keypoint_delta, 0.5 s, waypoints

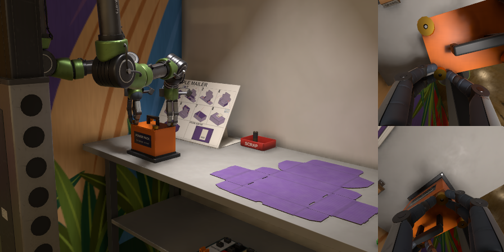R -69 339 1572, 0 100 -1, 24 -1 -97, 15, tips 0 -16 145, 12 16 146, -12 15 146. L -216 341 1603, 0 100 1, 42 1 -91, 15, tips 0 17 145, 12 -16 146, -12 -15 146. Base. Camera 1285, 0 22 98, 100 -1 0

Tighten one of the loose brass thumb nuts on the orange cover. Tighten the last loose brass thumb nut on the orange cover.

R500499499512501508492501496t500497500i500504500m500502500 L500499500492500491509500507t500503500i500496500m500496500 B500500500
